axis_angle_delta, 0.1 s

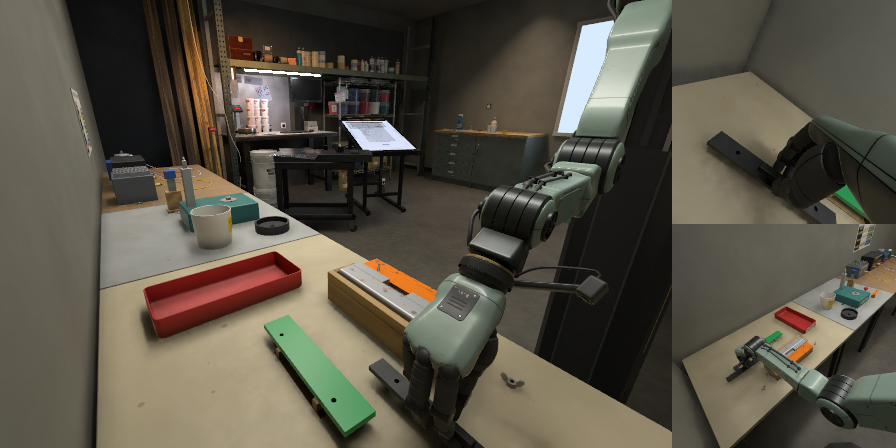R 745 225 47, 6 3 -100, 98 21 7, 7, tips 19 43 149, 30 69 150, 8 69 150, -14 52 68. Base. Camera 980 426 395, -38 -86 -34, -91 40 0

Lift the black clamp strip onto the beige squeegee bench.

position: 0.0 -0.1 -1.6; rotation: 0.34 -0.92 -0.17 0.4; gripper: 0.0; thumb: 0.2 1.8 -0.7; index: -0.1 -0.8 -0.3; middle: -0.1 -0.9 -0.4; ring: 0.0 0.0 0.0
base: 0.0 0.0 0.0
